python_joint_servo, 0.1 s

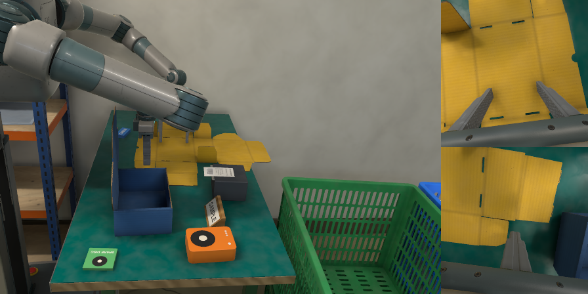R joints 70 5 -105 110 -116 82 -66, 389 79 48, 0 0 -100, -8 -100 0, 0. L joints 64 61 -96 102 85 -55 -56, 507 329 18, -2 -29 -96, -100 8 0, 99. Torso joints 810. Base. Camera 358 -1138 695, 21 88 -43, 98 -19 9
right.servo_j([1.214, 0.084, -1.836, 1.921, -2.016, 1.434, -1.144])
right.gripper.move(0.000)
left.servo_j([1.112, 1.067, -1.671, 1.784, 1.490, -0.952, -0.976])
left.gripper.move(0.099)
torso.move(0.810)
base.move(0.000, 0.000, 0.000)

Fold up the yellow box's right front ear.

right.servo_j([1.204, 0.083, -1.844, 1.927, -2.023, 1.434, -1.135])
left.servo_j([1.106, 1.064, -1.674, 1.779, 1.486, -0.945, -0.975])
left.gripper.move(0.100)
base.move(0.000, 0.000, 0.001)
